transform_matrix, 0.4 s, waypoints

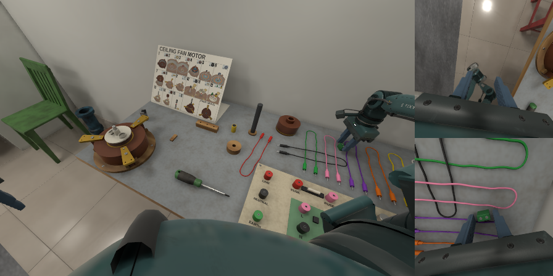R 338 -699 27, 1 0 -100, 89 -45 1, 37. L 330 330 182, 0 0 -100, 71 -70 0, 46. Base. Head -18 46. Camera 106 -26 510, 66 -22 -72, -32 -95 0
right matrix: 0.454 0.891 0.007 0.338 0.891 -0.454 -0.001 -0.699 0.002 0.006 -1.000 0.027; gripper: 0.037
left matrix: 0.703 0.711 0.005 0.330 0.711 -0.703 0.000 0.330 0.004 0.003 -1.000 0.182; gripper: 0.046
base: 0.000 0.000 0.000
head: -0.321 0.798

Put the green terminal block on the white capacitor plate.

right matrix: 0.447 0.895 -0.001 0.338 0.895 -0.447 0.001 -0.699 0.001 -0.001 -1.000 0.023; gripper: 0.000
left matrix: 0.701 0.713 0.004 0.331 0.713 -0.701 0.001 0.330 0.004 0.002 -1.000 0.182
